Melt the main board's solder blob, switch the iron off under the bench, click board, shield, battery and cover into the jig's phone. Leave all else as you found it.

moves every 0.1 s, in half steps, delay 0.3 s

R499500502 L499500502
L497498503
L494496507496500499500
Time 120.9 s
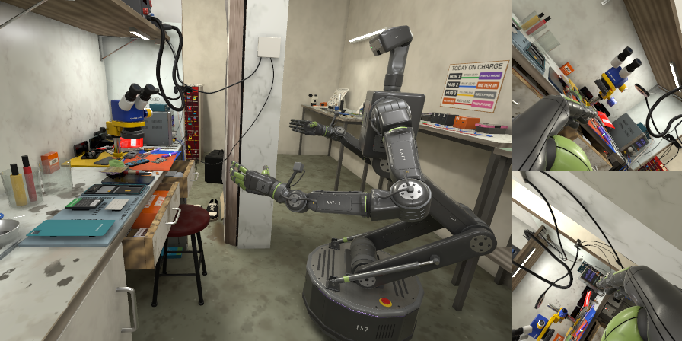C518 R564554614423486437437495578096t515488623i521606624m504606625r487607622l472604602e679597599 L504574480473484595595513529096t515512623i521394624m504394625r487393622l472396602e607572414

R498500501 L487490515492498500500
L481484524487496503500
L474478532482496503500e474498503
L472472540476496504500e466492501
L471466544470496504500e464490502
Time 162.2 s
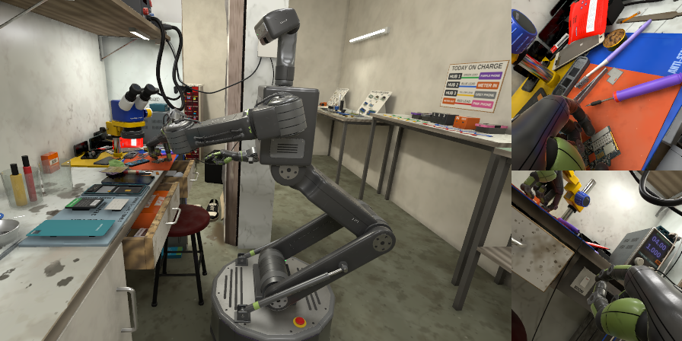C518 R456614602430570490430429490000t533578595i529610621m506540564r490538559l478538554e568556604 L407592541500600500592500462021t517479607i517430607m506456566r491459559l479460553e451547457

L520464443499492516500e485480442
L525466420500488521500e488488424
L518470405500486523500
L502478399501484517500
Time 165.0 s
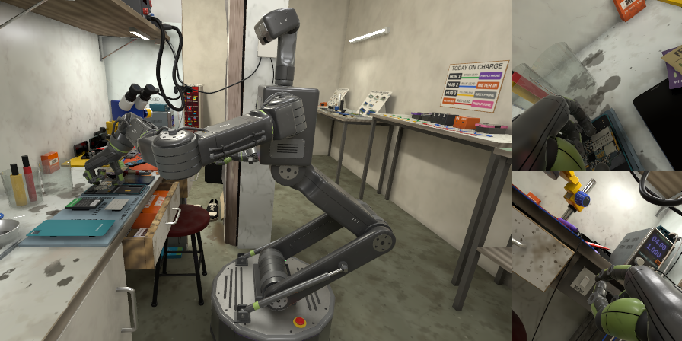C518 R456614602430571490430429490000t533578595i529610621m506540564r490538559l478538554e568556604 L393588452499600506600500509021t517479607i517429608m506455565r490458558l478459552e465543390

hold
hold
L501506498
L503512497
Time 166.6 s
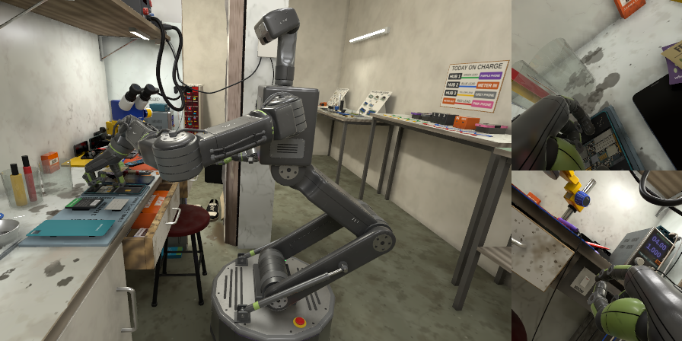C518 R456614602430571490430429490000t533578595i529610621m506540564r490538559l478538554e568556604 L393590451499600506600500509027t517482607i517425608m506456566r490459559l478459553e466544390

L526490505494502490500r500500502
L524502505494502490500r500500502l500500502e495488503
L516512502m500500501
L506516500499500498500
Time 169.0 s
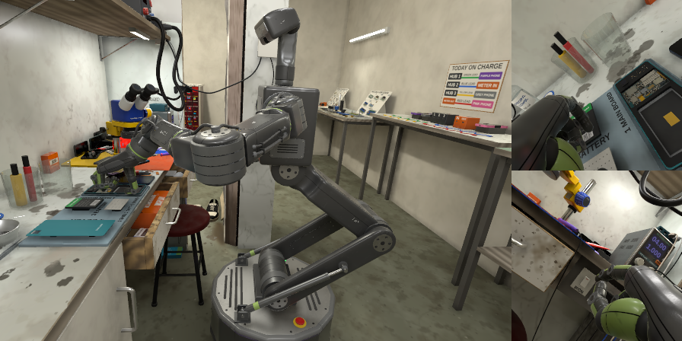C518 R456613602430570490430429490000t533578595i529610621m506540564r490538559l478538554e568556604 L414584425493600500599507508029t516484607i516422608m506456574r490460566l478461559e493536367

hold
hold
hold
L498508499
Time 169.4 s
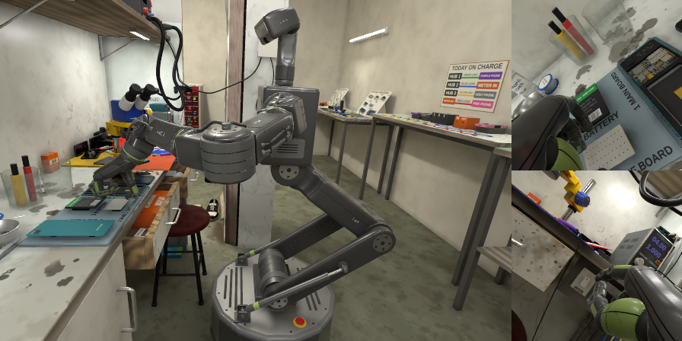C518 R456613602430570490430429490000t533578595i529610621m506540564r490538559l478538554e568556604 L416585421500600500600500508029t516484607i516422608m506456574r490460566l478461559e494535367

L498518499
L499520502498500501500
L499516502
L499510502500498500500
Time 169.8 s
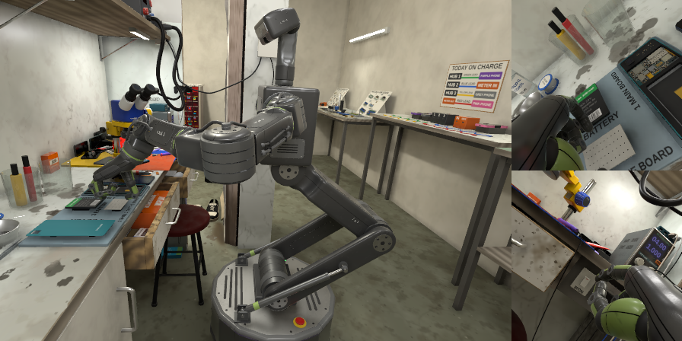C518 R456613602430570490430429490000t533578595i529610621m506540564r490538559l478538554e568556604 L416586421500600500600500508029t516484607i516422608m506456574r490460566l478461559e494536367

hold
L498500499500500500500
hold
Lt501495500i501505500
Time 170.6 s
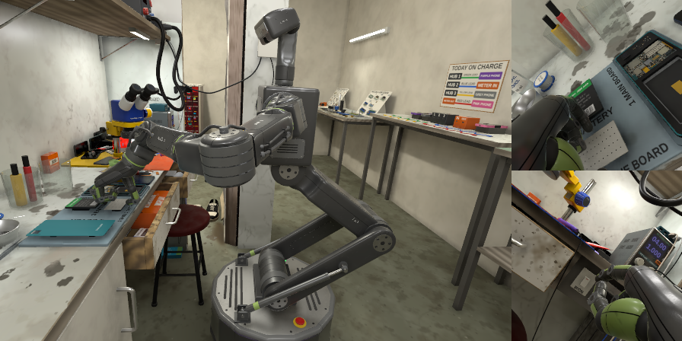C518 R456613602430570490430429490000t533578595i529610621m506540564r490538559l478538554e568556604 L416589421500600500600500508028t516483607i516424608m506456574r490460566l478461559e494537367

Lt499500499i500502499m500500499
Lt500498499i501504498m500500497r500500497l501500497
hold
Lt501496499i501505499m500500497r500500497
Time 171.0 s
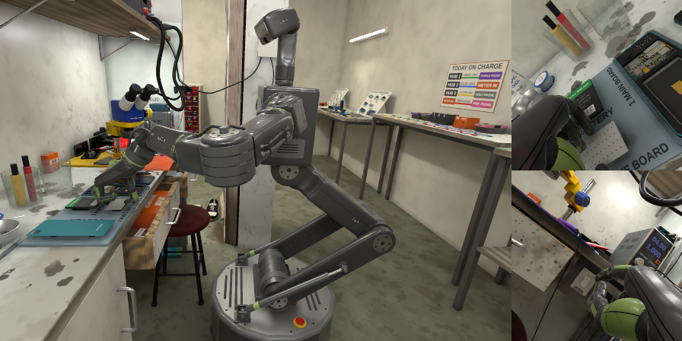C518 R456613602430570490430429490000t533578595i529610621m506540564r490538559l478538554e568556604 L416589421500600500600500508022t517479607i517428608m506456574r490460566l478461559e494537367

Lt500496499m500500497r500500497l501500498
Lm500500497l501500498
Lm500500497r500500497l500500498
hold
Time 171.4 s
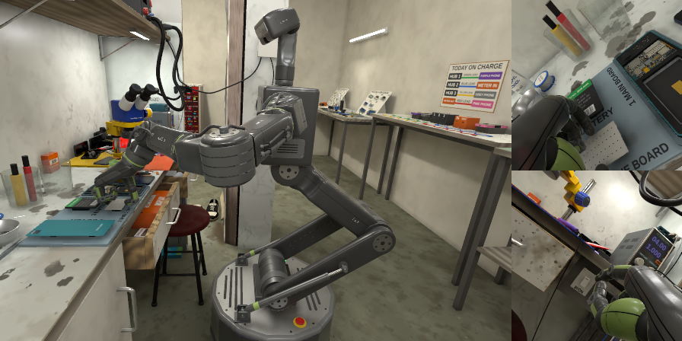C518 R456613602430570490430429490000t533578595i529610621m506540564r490538559l478538554e568556604 L416589421500600499600500508022t517480607i517429608m506456571r490460563l479461557e494537367

L498498499m500500497r500499498l500499498
L497488503
L493478509501500504500
L480478528500500515500m500499499r500499499l500499499
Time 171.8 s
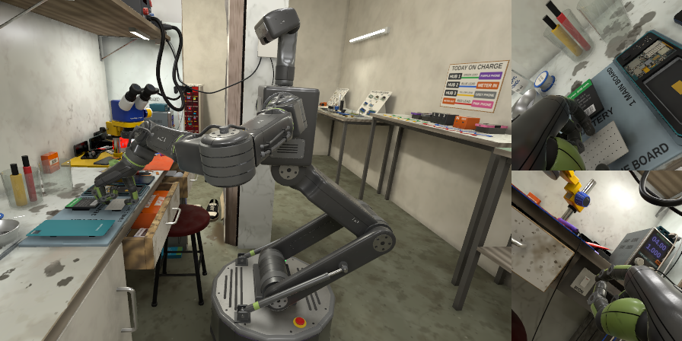C518 R456613602430570490430429490000t533578595i529610621m506540564r490538559l478538554e568556604 L416589421500600499600500508022t517480607i517429608m506456567r490460560l479461554e494537367

L465484544498500522500
L454492560498500520500
L448496566498500516500r499499499
L448502566498502506500
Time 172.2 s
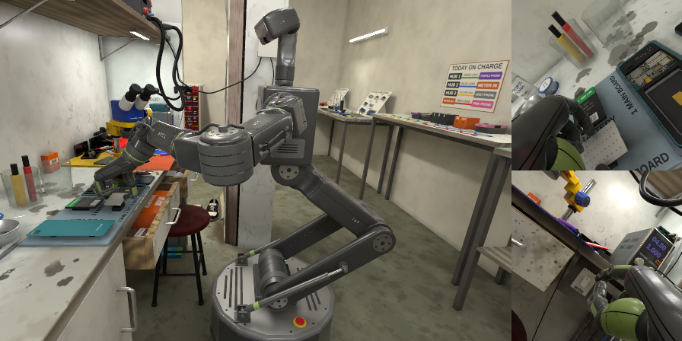C518 R456613602430570490430429490000t533578595i529610621m506540564r490538559l478538554e568556604 L413585425493600499599508508022t517480607i517429608m506456565r490459558l478459552e490538369

L450508561500502494500e433506552
L454512553502502484500e437498553
L458514546502502480500e444498553
L467512534503500482500e456498546
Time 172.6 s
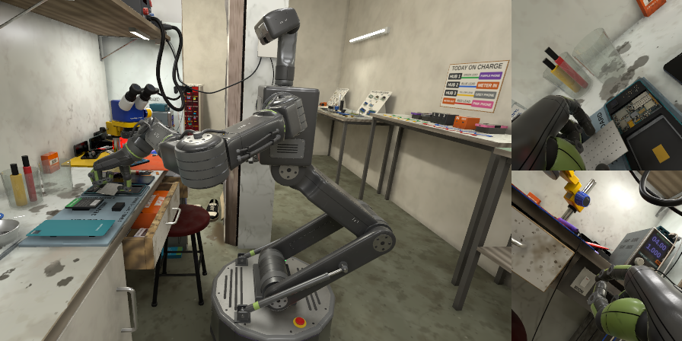C518 R456613602430571490430429490000t533578595i529610621m506540564r490538559l478538554e568556604 L402585439485599498599515507022t517480607i517429608m506455565r490458557l478459552e476542379

L478508525501500488500
L488502513
hold
hold
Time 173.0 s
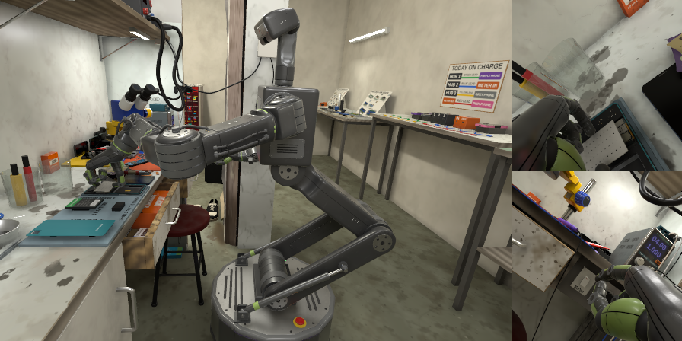C518 R456614602430571490430429490000t533578595i529610621m506540564r490538559l478538554e568556604 L395588448497600499600503507022t517480607i517429608m506455565r490458557l478459552e467541387

hold
L501502498498500499500
L501504496496500499500
L499506498494500500500
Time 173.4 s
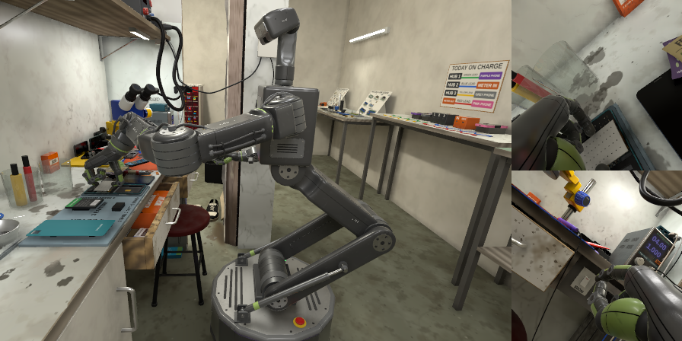C518 R456614602430571490430429490000t533578595i529610621m506540564r490538559l478538554e568556604 L394588449499600499600501507022t517480607i517429608m506455565r490458557l478459552e465541390

L499506498494500500500
L501504498494500500500
L501502498494500500500
hold
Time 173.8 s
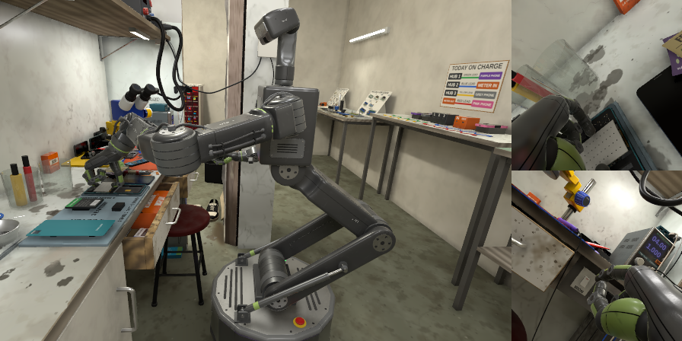C518 R456614602430571490430429490000t533578595i529610621m506540564r490538559l478538554e568556604 L394589449499600496600501507022t517480607i517429608m506455565r490458557l478459552e465541390

hold
hold
L501500498t500498499i500503499
Lt499500500i500501500
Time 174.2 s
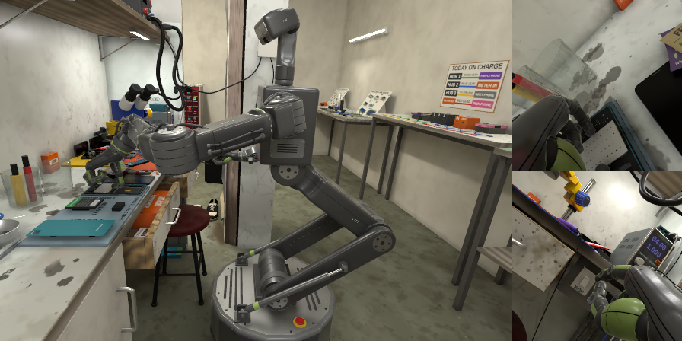C518 R456614602430571490430429490000t533578595i529610621m506540564r490538559l478538554e568556604 L394589449499600492600501506022t517480607i517429608m506455565r490458557l478459552e464541391

Lt500502500i500498500
Lt499504500i500496500
hold
Lt500501500i500497500m500501503r500500502l500500502
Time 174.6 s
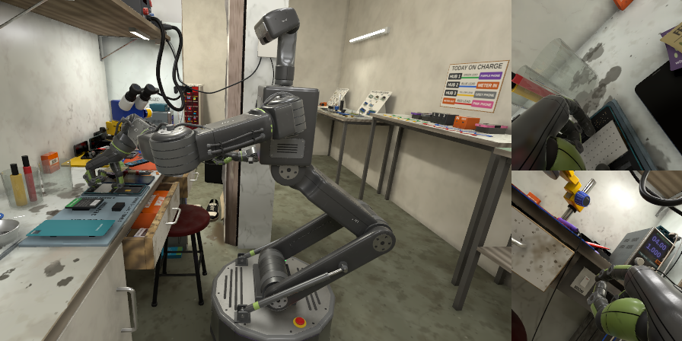C518 R456614602430571490430429490000t533578595i529610621m506540564r490538559l478538554e568556604 L394590449499600492600501506022t517480607i517429608m506455565r490458557l478459552e464541391

L499496498i500499499m500501505l500500503
L499490498m500500506r500502506l501502505
L498488499t500499499m500500506l501502504
L500494500r500501504l500500502
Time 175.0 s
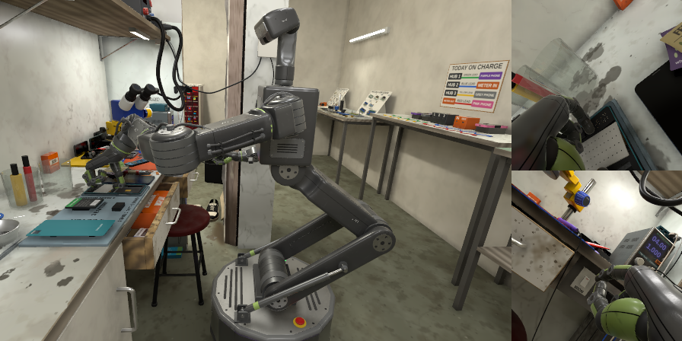C518 R456614602430571490430429490000t533578595i529610621m506540564r490538559l478538554e568556604 L394590449499600492600501506027t516483607i517424608m506456566r490458559l478459553e464541391

Ll500500502
Lm500500501r500500502
hold
Lt501489500i501512500
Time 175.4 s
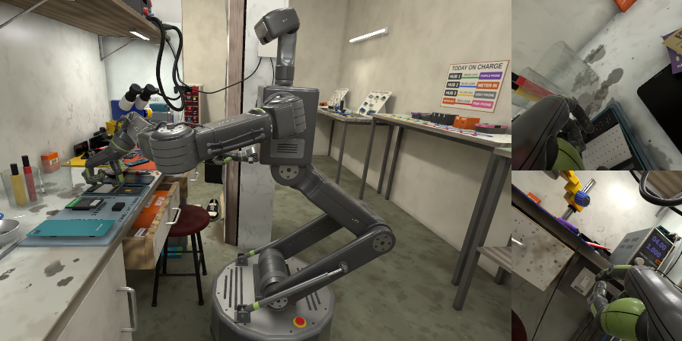C518 R456614602430571490430429490000t533578595i529610621m506540564r490538559l478538554e568556604 L394588449499600492600501506026t517482606i517424607m506456573r490460564l478460558e464541391

Ll501500501
Lt501491500i501510500
Lt500496500
Lt500497500
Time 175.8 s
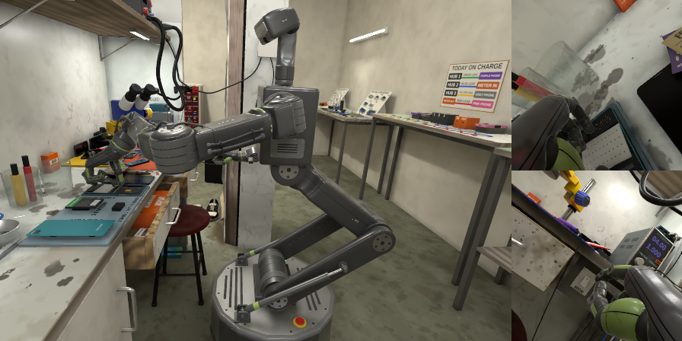C518 R456614602430571490430429490000t533578595i529610621m506540564r490538559l478538554e568556604 L394588449499600492600501507022t517479606i517427608m506456574r490460566l478461559e464541391

Lt499503499i500504498l500500499
Lt500501500i500501500l500501500
Lt500498499i500503499
Lt501491497i501507497m500500497r500500497l500500498
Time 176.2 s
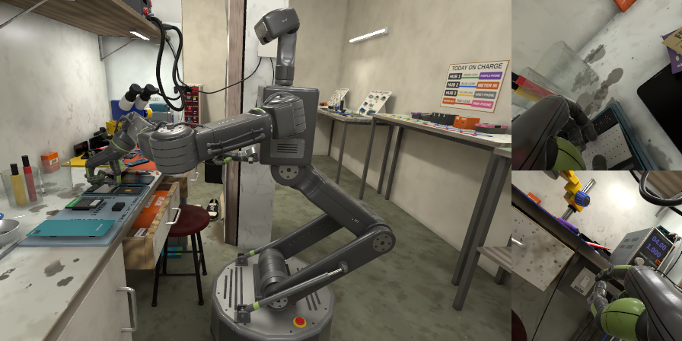C518 R456614602430571490430429490000t533578595i529610621m506540564r490538559l478538554e568556604 L394588449499600492600501507008t517470607i518437608m506456574r490460566l479461560e464541391

L501504498504500499500t501499500i500498500m500500501r501500500l500499500
L501508498509500498500t500501501m500500501r500500501
L501510498509498498500i499495502l501500501
L501510498506498500500
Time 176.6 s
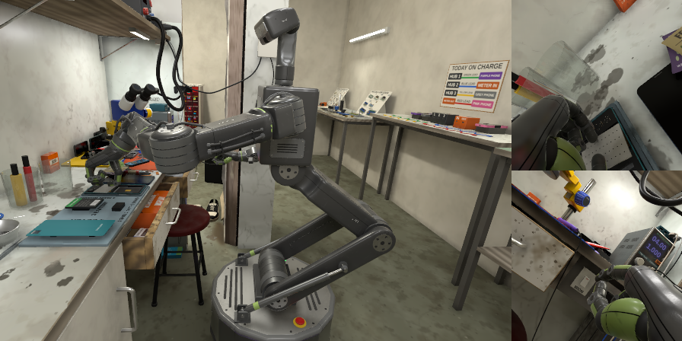C518 R456614602430571490430429490000t533578595i529610621m506540564r490538559l478538554e568556604 L394588449499600493600501506001t518466604i519443605m507456572r490460564l478461558e464541391

L501506498506498500500
L502504499
L501504498502496501500i500500501
hold
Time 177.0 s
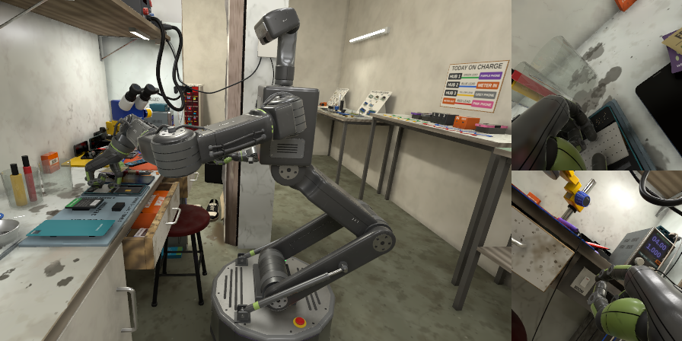C518 R456614602430571490430429490000t533578595i529610621m506540564r490538559l478538554e568556604 L394590449500600498600500507006t517468606i518438607m507456574r490460566l479461559e466542390

L500504500500496500500
L501504498501494498500t500501501
L501504498501494498500
hold
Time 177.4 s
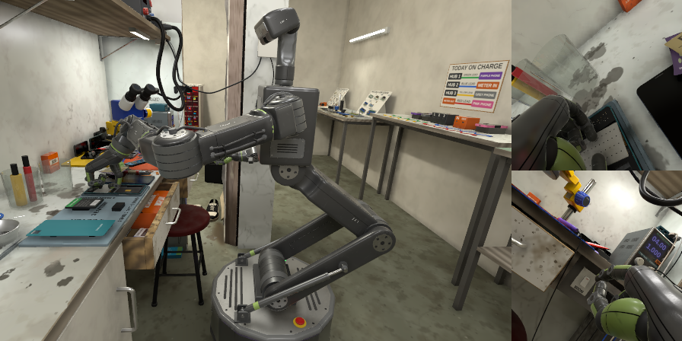C518 R456614602430570490430429490000t533578595i529610621m506540564r490538559l478538554e568556604 L394590449499600500600501510006t517468606i518438607m507456574r490460566l479461559e466543390

L501504498498496499500
L501504498498494499500i499499501
L500504500500494500500
L500504500501496498500
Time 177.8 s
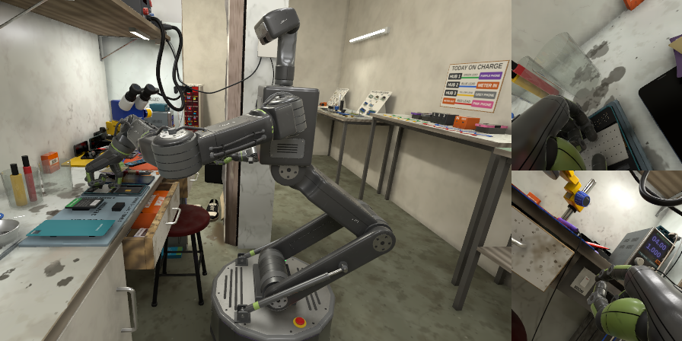C518 R456614602430570490430429490000t533578595i529610621m506540564r490538559l478538554e568556604 L394590449500600500599500513006t517469606i518438607m507456574r490460566l479461559e465543390

L500504500501496498500t501501500
hold
L501506498500498500500
hold
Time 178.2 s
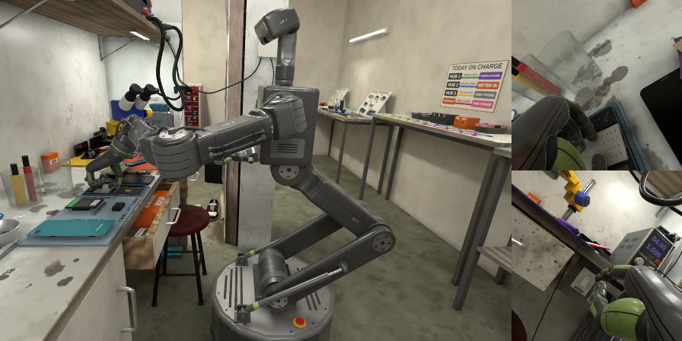C518 R456614602430570490430429490000t533578595i529610621m506540564r490538559l478538554e568556604 L394590449500600500599500517006t517469606i518438608m507456574r490460566l479461559e465543391

hold
L501500498499504498500t500500501i499498502
L501494498499506498500
L501492498500506500500t500499500
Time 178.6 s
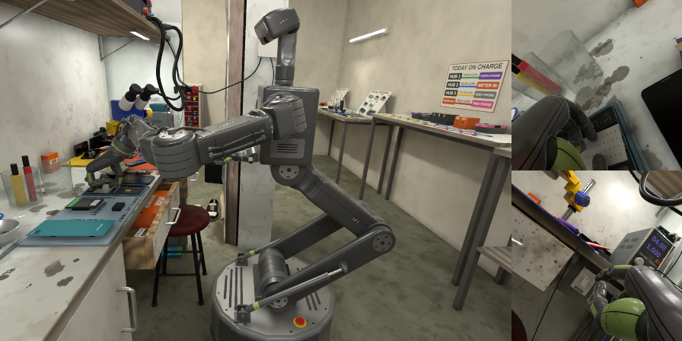C518 R456614602430570490430429490000t533578595i529610621m506540564r490538559l478538554e568556604 L394590449499600500598501518007t518469606i518438607m507456574r490460566l479461559e465543391

L498490499500506500500
L498492499500504500500i500501499
hold
hold
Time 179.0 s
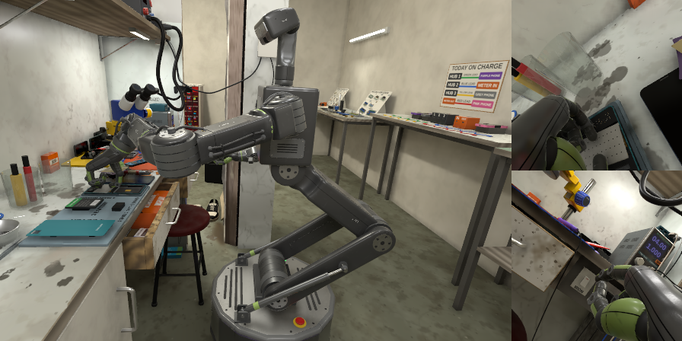C518 R456614602430571490430429490000t533578595i529610621m506540564r490538559l478538554e568556604 L395589449500600500599500515008t518469607i517436609m507456574r490460566l479461559e465543391

Li500501499
Lt499506500i499495499
Lt499513501i499488499
Lt499512501
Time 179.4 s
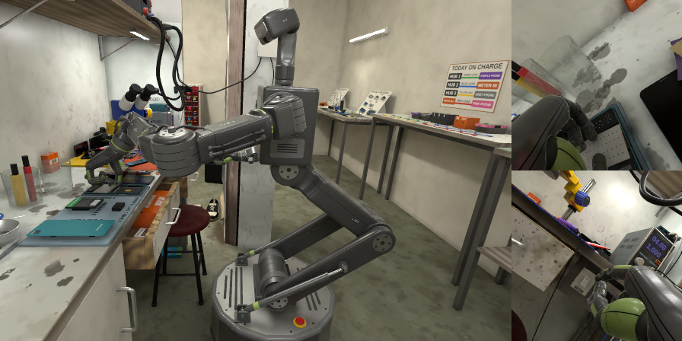C518 R456614602430571490430429490000t533578595i529610621m506540564r490538559l478538554e568556604 L394588449500600500599500513007t518468606i518437608m507456574r490460566l479461559e465542390

Li499493500
Lt499503499
hold
hold
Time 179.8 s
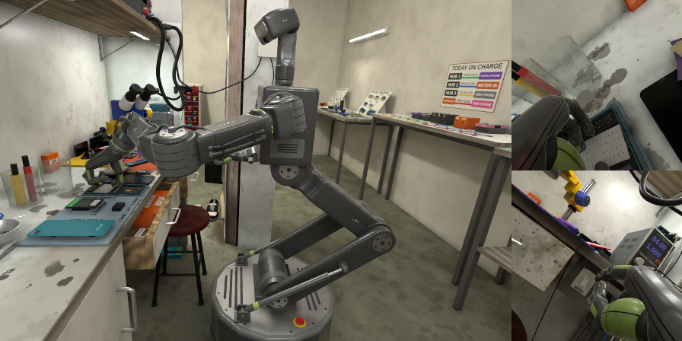C518 R456614602430571490430429490000t533578595i529610621m506540564r490538559l478538554e568556604 L394588449500600500599500513022t517479607i517427607m507456574r490460566l479461559e465542390

L501500498500504500500
L501500498500506500500
L501500498500506500500
L498500499502508501500
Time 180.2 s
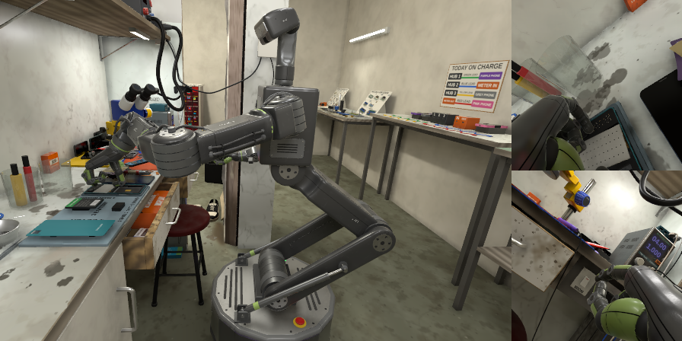C518 R456614602430571490430429490000t533578595i529610621m506540564r490538559l478538554e568556604 L394588449500600500599500513026t516482606i516425608m507456574r490460566l479461559e465542390

L498500499502508501500
L499500498500506500500
L501500498500506500500
L501500498500508500500
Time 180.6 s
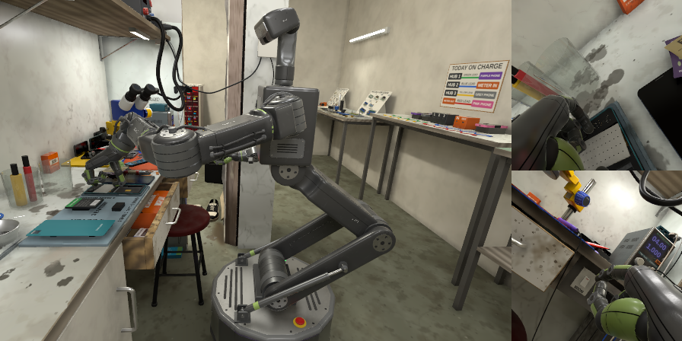C518 R456614602430571490430429490000t533578595i529610621m506540564r490538559l478538554e568556604 L394588449500600500600500508026t516482606i516425608m507456574r490460566l479461559e466542390

L501500498500508500500
L498500499500506500500
L498504499500506500500
L500506500500506500500
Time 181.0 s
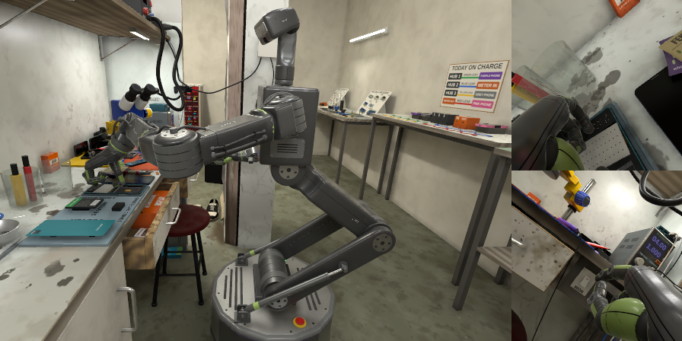C518 R456614602430571490430429490000t533578595i529610621m506540564r490538559l478538554e568556604 L394588449500600500600500503026t516482606i516425608m507456574r490460566l479461559e467542389

L501510498
L501510498
hold
hold
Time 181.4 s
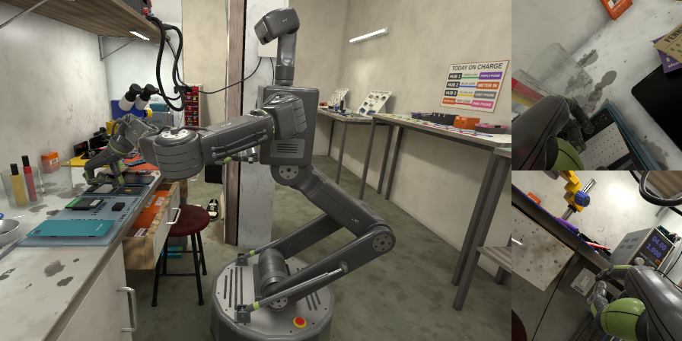C518 R456614602430571490430429490000t533578595i529610621m506540564r490538559l478538554e568556604 L394589449500600500600500498026t516482606i516425608m507456574r490460566l479461559e467542388

Lt501496500i501505500
hold
L499504498i501505500
Lt499500500i499500500
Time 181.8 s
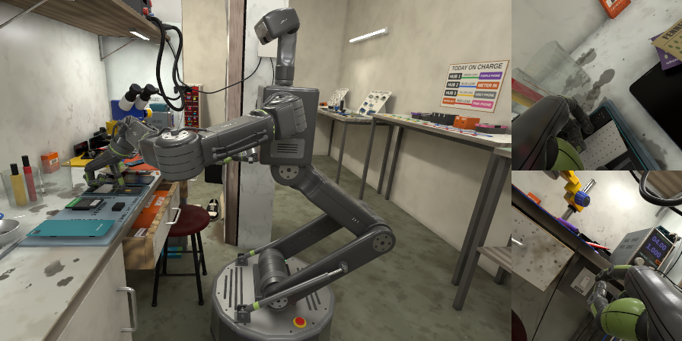C518 R456614602430571490430429490000t533578595i529610621m506540564r490538559l478538554e568556604 L394590449499600500600501498026t516482606i516425607m507456574r490460566l479461559e467543388

L500502500i500502499m500500499r500500499l500500499
Lt499498499i500503499m500500497r500500497l500500497
Lt500498499i500504499
L501502498m500500497r500500497l501500497
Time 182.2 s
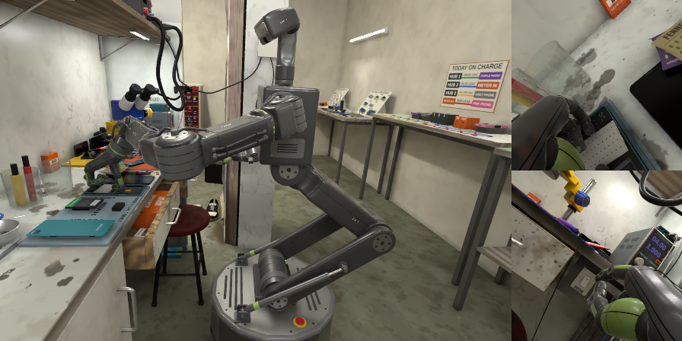C518 R456614602430570490430429490000t533578595i529610621m506540564r490538559l478538554e568556604 L394590449499600500600501498023t517480606i517428608m507456574r490460566l479461559e467543388

Lm500500497r500500497
Lm500500497l500499498
Lm500500497r500499498
hold
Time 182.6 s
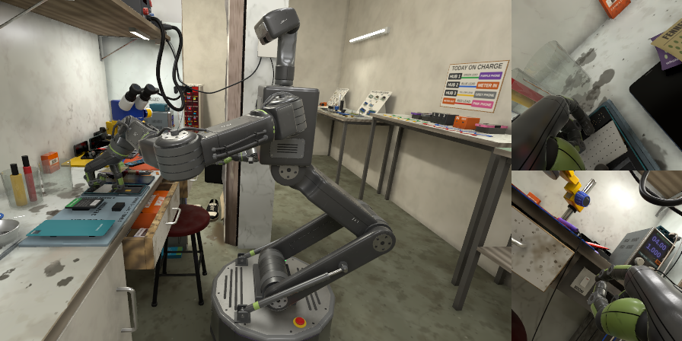C518 R456614602430570490430429490000t533578595i529610621m506540564r490538559l478538554e568556604 L394590449499600500600501498023t516480606i517427607m507456571r490460563l479461556e467543388

hold
L499500498501498498500r500499499l500500499
L499498498501496498500
L501498498500496500500
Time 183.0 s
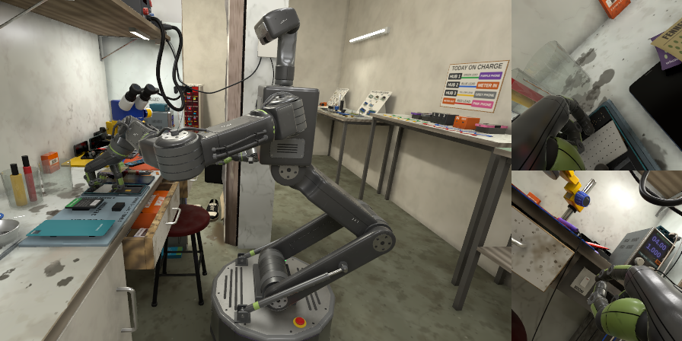C518 R456614602430570490430429490000t533578595i529610621m506540564r490538559l478538554e568556604 L394590449499600500600501498023t516479606i517427607m507456567r490460560l478460554e467543388

L500498500500496500500
L498498499502496501500
hold
L501498498500498500500
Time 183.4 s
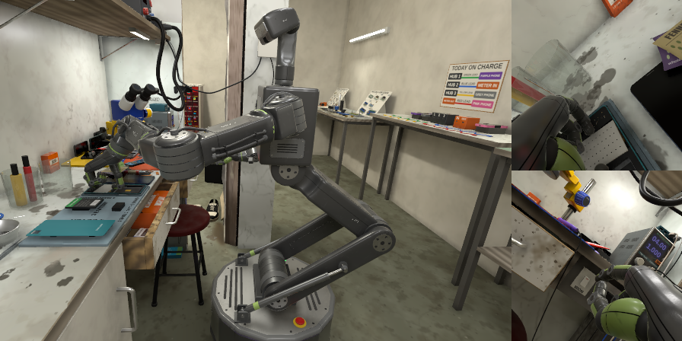C518 R456614602430571490430429490000t533578595i529610621m506540564r490538559l478538554e568556604 L394590449500600500600500500023t517479606i517427608m507456567r490459559l478460554e467543388

L501498498500496500500
L498498499500496500500
hold
L499500498500498500500
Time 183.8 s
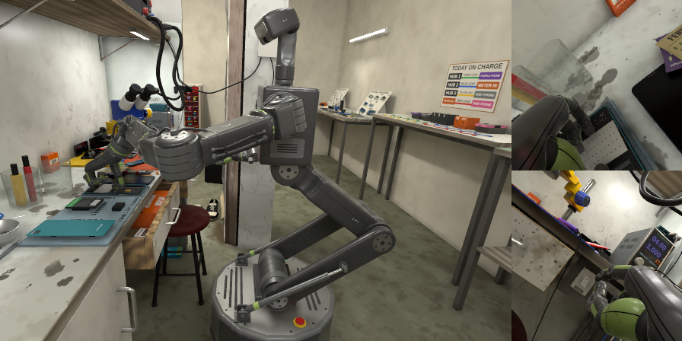C518 R456614602430571490430429490000t533578595i529610621m506540564r490538559l478538554e568556604 L395590449500600500600500502022t517479606i516427608m507456567r490459559l478460554e467543389

L501500498500496500500
L501500498500496500500
L500500500500496500500
hold
